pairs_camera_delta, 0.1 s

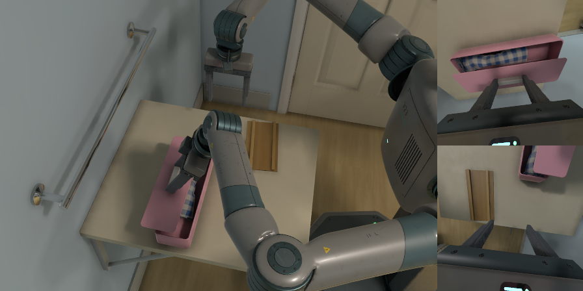R 26 -141 1318, -1 63 78, -98 -17 12, 92. L -112 81 1154, -47 47 75, -23 76 -61, 69. Base. Camera 1057, 2 -63 -78

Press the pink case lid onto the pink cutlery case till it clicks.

R: position x=+0 y=+0 z=+0 rotation rx=+0.1 ry=+0.0 rz=+0.0 | L: position x=+21 y=+7 z=+4 rotation rx=+0.0 ry=+0.0 rz=+0.0 grip=-10
